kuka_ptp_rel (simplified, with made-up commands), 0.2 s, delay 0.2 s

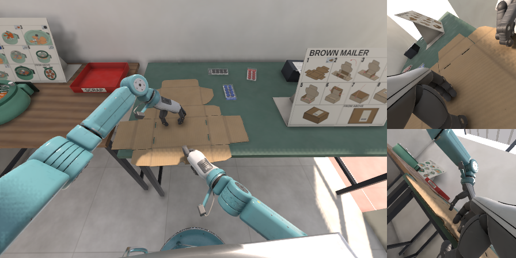R joints 2 21 -45 120 -27 -32 39, 413 -11 -8, 51 29 -81, 70 40 59, 25, tips 17 19 107, 16 75 107, 6 44 74. L joints 63 11 -45 60 69 -73 -53, 584 42 17, 1 0 -100, -15 99 0, 41, tips 16 -17 124, 22 -73 125, 4 -74 125. Torso joints 248. Base. Camera 163 -7 511, 60 -6 -79, -9 -100 0

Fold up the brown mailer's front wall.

R: PTP_REL {A1 3.36, A2 0.88, A3 -1.48, A4 2.91, A5 4.35, A6 -6.29, A7 -1.67}
L: PTP_REL {A1 0.01, A2 -0.02, A3 0.00, A4 -0.07, A5 0.01, A6 0.01, A7 -0.04}
L: GRIP(26.3)
